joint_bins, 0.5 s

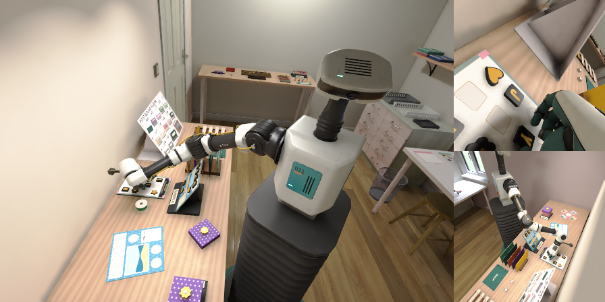R joints -8 60 64 40 -99 121, 149 -701 15, -11 17 -98, -83 -56 0, 17, tips 17 24 106, 17 70 108, 6 43 74, -10 40 66, -22 39 60. Torso joints 385. Base. Camera 642 85 888, -68 -45 -59, -60 80 9

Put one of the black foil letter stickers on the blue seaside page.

135 121 119 118 130 123 47 128 128 128 128 128 128 128 128 128 128 128 128 128 128 128 128 128 128 128
